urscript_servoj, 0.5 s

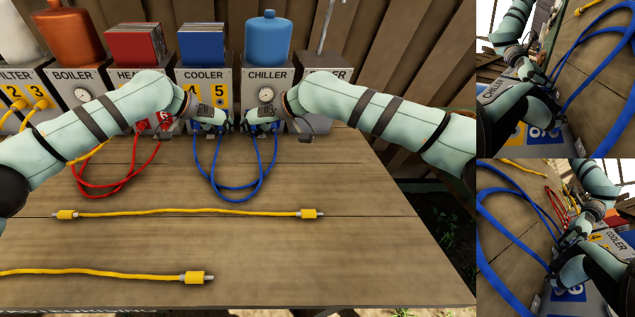R joints 98 49 -70 75 120 -49 -39, 687 -39 45, 38 12 -92, 7 99 15, 6, tips 11 28 105, 19 43 106, 3 50 106. L joints 91 46 -58 73 118 -59 -44, 689 47 46, 41 -14 -90, 2 99 -15, 7, tips 13 -28 104, 15 -46 105, 3 -49 105. Torso joints 112. Base. Head 0 27. Camera 248 0 391, 70 0 -71, 0 -100 0
servoj([1.7139, 0.8488, -1.2291, 1.3098, 2.0985, -0.8562, -0.6853]) # right
rq_move(236) # right
set_thumb([0.011, 0.028, 0.105]) # right
set_index([0.019, 0.043, 0.106]) # right
set_middle([0.003, 0.050, 0.106]) # right
servoj([1.5924, 0.8084, -1.0047, 1.2785, 2.0609, -1.0234, -0.7710]) # left
rq_move(234) # left
set_thumb([0.013, -0.028, 0.104]) # left
set_index([0.015, -0.046, 0.105]) # left
set_middle([0.003, -0.049, 0.105]) # left
set_torso([0.112])
set_base([0.000, 0.000, 0.0000])
set_head([0.0006, 0.4735])

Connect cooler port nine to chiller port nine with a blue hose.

servoj([1.7117, 0.8406, -1.2265, 1.2920, 2.1023, -0.8593, -0.6960]) # right
rq_move(255) # right
set_thumb([0.015, 0.048, 0.097]) # right
set_index([0.016, 0.030, 0.100]) # right
set_middle([0.004, 0.042, 0.102]) # right
servoj([1.5926, 0.8008, -1.0034, 1.2598, 2.0626, -1.0261, -0.7817]) # left
rq_move(255) # left
set_thumb([0.014, -0.047, 0.097]) # left
set_index([0.016, -0.032, 0.100]) # left
set_middle([0.004, -0.042, 0.102]) # left
set_head([0.0020, 0.4744])
